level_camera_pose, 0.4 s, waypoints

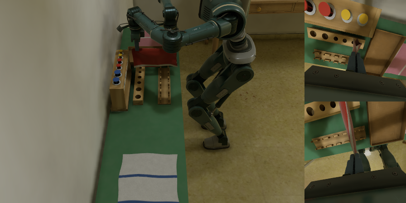R 58 1000 1455, 1 100 0, 2 0 100, 2. L -125 1001 1464, -1 100 -1, 3 2 100, 2. Base. Camera 1195, -3 69 72, 100 4 0
R514750614501600500502500600002 L469750616499600499503502600002 B500500500

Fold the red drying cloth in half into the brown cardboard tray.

R514750614501600501502499600003 L469750616499600499503501600005 B500462500
